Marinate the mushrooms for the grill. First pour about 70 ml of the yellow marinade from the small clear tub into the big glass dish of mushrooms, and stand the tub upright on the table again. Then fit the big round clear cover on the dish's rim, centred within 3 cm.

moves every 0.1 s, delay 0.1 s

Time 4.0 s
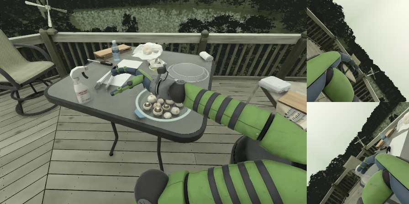C540 R468572365402511484484494598118t515472641i523610644m506610644e589571278 L376550255513502599598512487118t515527641i523390644m506390644e460535132

hold
Rt500499500i500502499
Rt500493496i500509495m500505497
Rt500485491i500517489m500514492
Rt500482487i500520485m500515489
Rt500485487i500515488m500516487
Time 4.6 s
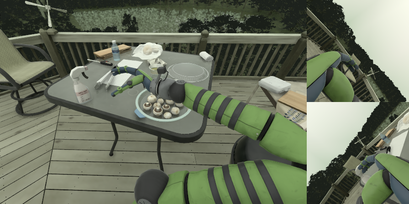C540 R468572365402511484484494598118t515464636i523620638m506617640e589571278 L376550255513502599598512487118t515527641i523390644m506390644e460535132

Rm500512491
hold
Rm500503498
hold
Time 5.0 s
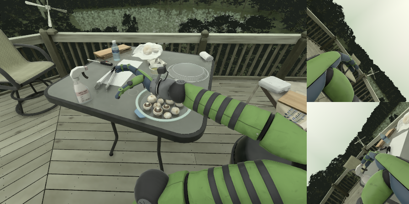C540 R468572365402511484484494598118t515450624i523634626m506634627e589571278 L376550255513502599598512487118t515527641i523390644m506390644e460535132

R502501505499502499500
R505504514499504498500
R509507527498507496500
R513511539496511494500 L499500500
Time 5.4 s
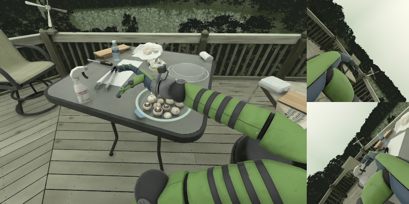C540 R469573368402512487487495599118t515450624i523635626m506635626e589570277 L376550255513502599598512487118t515527641i523390644m506390644e460535132

R517513548495514493500
R519515553495516492500
R520515555495516491500
R520516557495516491500
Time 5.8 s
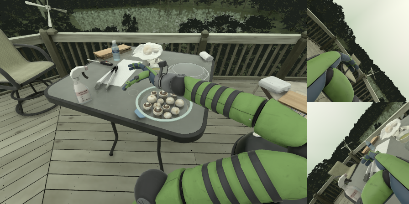C540 R475578386402520503503501600118t515450624i523635626m506635626e583561280 L376550255513502599598512487118t515527641i523390644m506390644e460535132

R520515557494516491500
R519516557494517491500
R519515556495517491500
R519516556495517491500
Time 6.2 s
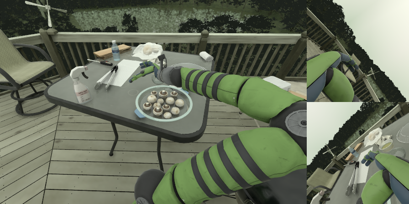C540 R483584408407532519523507597118t515450624i523635626m506635626e572549287 L376550255513502599598512487118t515527641i523390644m506390644e460535132

R519515557495517491500
R519515557495517491500
R518515557495517491500
R518515557495517491500
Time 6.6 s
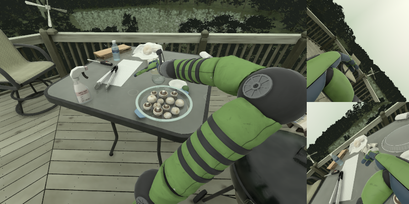C540 R491590429417543535543510590118t515450624i523635626m506635626e558539298 L376550255513502599598512487118t515527641i523390644m506390644e460535132

R516514554495516492500
R515513548496514493500
R513511543496513493500
R510508534497510494500
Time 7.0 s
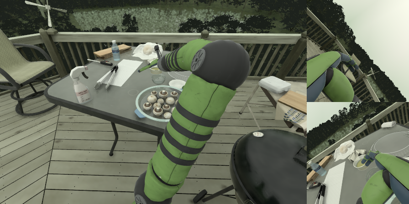C540 R498596449429553546559510580118t515450624i523635626m506635626e538532312 L376550255513502599598512487118t515527641i523390644m506390644e460535132

R508508526498508496500
R506506519498506497500
R505504515499505498500
R505503514499505497500
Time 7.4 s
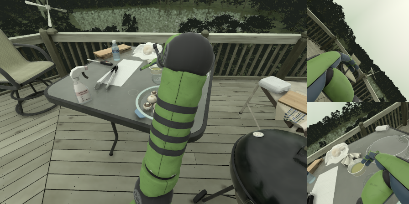C540 R501599458436558550567509574118t515450624i523635626m506635626e524530321 L376550255513502599598512487118t515527641i523390644m506390644e460535132

R505504515499505498500
R504504514498504498500
R505503514498504498500
R504503513498504497500
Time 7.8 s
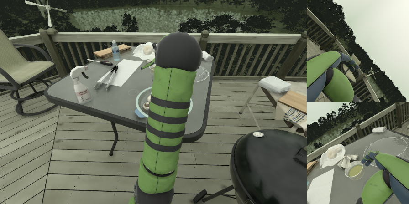C540 R503601464440560552570509570118t515450624i523635626m506635626e519531326 L376550255513502599598512487118t515527641i523390644m506390644e460535132

R505503513499505497500
R505503513499505498500
R505503514499505498500
R506502514499505498500
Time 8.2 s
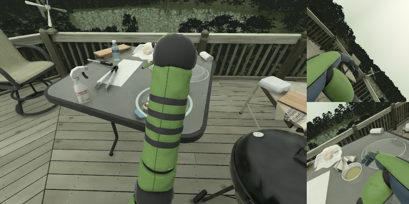C540 R504603469444563554574508566118t515450624i523635626m506635626e518533331 L376550255513502599598512487118t515527641i523390644m506390644e460535132

R505503514499504498500
R506502514499504498500
R505503514499504497500e499507514
R509506526498508496500
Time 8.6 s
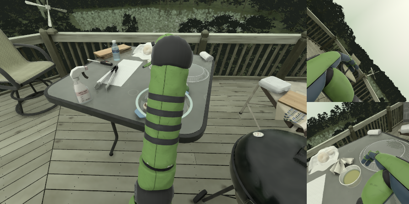C540 R506604474449565556578507562118t515450624i523635626m506635626e517535335 L376550255513502599598512487118t515527641i523390644m506390644e460535132

R514510541497512494500
R515513551496514493500
R515513553495515492500
R513511544496513493500
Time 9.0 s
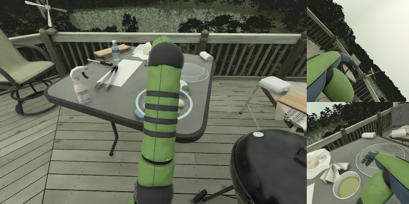C540 R512609489462571559586504551118t515450624i523635626m506635626e514543347 L376550255513502599598512487118t515527641i523390644m506390644e460535132

R510508533497510495500
R507504518499506497500
R503500508
hold
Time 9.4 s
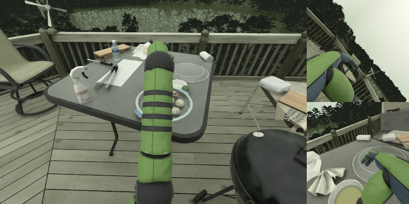C540 R516612500473576559591501541118t515450624i523635626m506635626e510554360 L376550255513502599598512487118t515527641i523390644m506390644e460535132

R500498499
hold
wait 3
R501497498
R501496498
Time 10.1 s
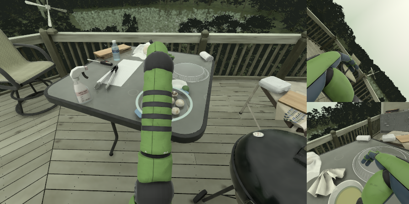C540 R516612500473575560591500541118t515450624i523635626m506635626e510554361 L376550255513502599598512487118t515527641i523390644m506390644e460535132

hold
hold
hold
R498506502t500502504i500496504m500496504
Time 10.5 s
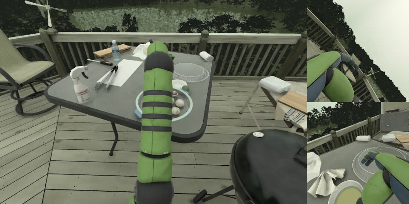C540 R516611500473575560591500541118t515450624i523635626m506635626e510554361 L376550255513502599598512487118t515527641i523390644m506390644e460535132

R496513506t500503505i500495505m500495505
R494523511t500504504i500495504m500495504
R493527514t500505504i500494504m500494504e497520517
R493530515t500505504i500494504m500494504
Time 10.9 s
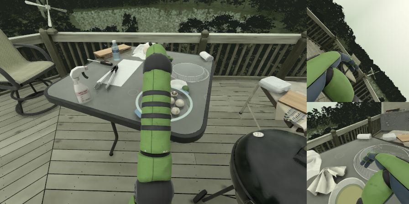C540 R514617503473575560591500541118t515453629i523629631m506629631e509557363 L376550255513502599598512487118t515527641i523390644m506390644e460535132

R493529515t500503503i500495504m500495504
R494525513t500503502i500496503m500495503
R495520510t500503502i500496503m500495503
R497511505t500504502i500495503m500495503
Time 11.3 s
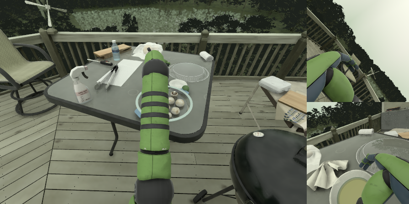C540 R512627509473576560591501541118t515458633i523623636m506622636e507564370 L376550255513502599598512487118t515527641i523390644m506390644e460535132

Rt500503502i500496503m500496503
Rt500502501i500496503m500496503
R500499499t500502501i500496503m500496503
Ri500495503m500495503
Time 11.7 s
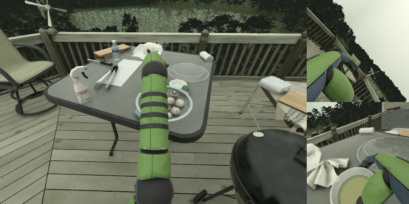C540 R511629510473575560591500541118t515462635i523617640m506616640e506567371 L376550255513502599598512487118t515527641i523390644m506390644e461535132

Ri500494503m500495503
Ri500494502m500495502
Ri500495501m500495501
Rt500503501i500496500m500495500
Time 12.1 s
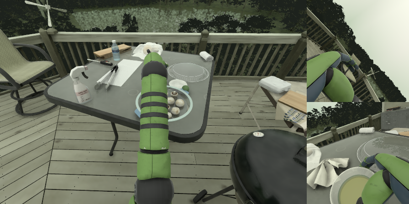C540 R511630510473575560591500541118t516465637i523610643m506610644e506567371 L376550255513502599598512487118t515527641i523390644m506390644e460535132

Rt500504502i500494500m500495500
Rt500505503i500494500m500495500
Rt499504502i500499500m500495500
Rt499504502m500495500
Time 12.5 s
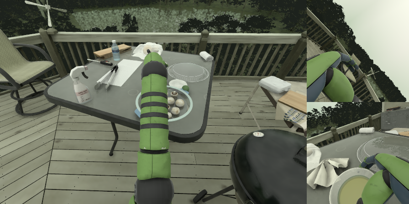C540 R511630510473575560591500541118t516469639i523604643m506603644e506567371 L376550255513502599598512487118t515527641i523390644m506390644e460535132

Rt500504502m500495500
Rm500501500
Rt500503501i500495501m500498500
Rt500508502i500490501m500494500
